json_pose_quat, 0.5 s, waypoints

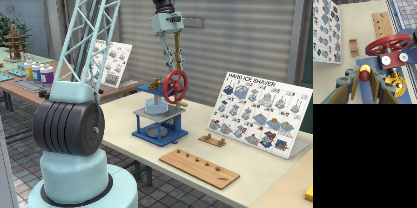R 263 -705 322, -32 10 -94, 31 95 -1, 26. Base. Camera -679 415 686, 65 -68 -35, -73 -68 -3
{"arm": {"position": [0.263, -0.705, 0.322], "rotation": [0.170, -0.156, -0.973, -0.023], "gripper": 0.026}, "base": [0.000, 0.000, 0.000]}

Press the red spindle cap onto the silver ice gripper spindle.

{"arm": {"position": [0.300, -0.608, 0.338], "rotation": [0.174, -0.005, -0.985, 0.000], "gripper": 0.000}}
